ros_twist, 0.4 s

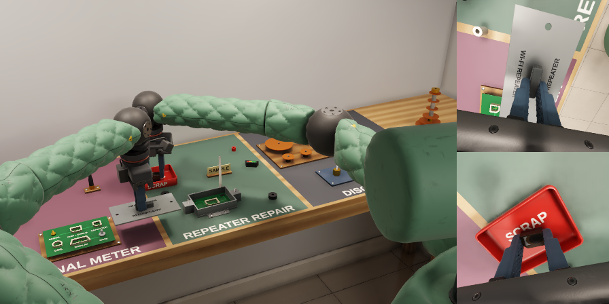R 1043 -196 811, 0 0 -100, -65 -76 0, 29. L 856 -40 866, 0 0 -100, -96 29 0, 11. Camera -88 461 1560, 68 -56 -47, -64 -76 -2

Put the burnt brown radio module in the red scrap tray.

right_twist: {linear: {x: 0.000, y: 0.000, z: -0.017}, angular: {x: 0.00, y: 0.00, z: 0.00}}
right_gripper: {position: 0.040}
left_twist: {linear: {x: -0.001, y: 0.000, z: 0.001}, angular: {x: 0.00, y: 0.00, z: 0.00}}
left_gripper: {position: 0.000}
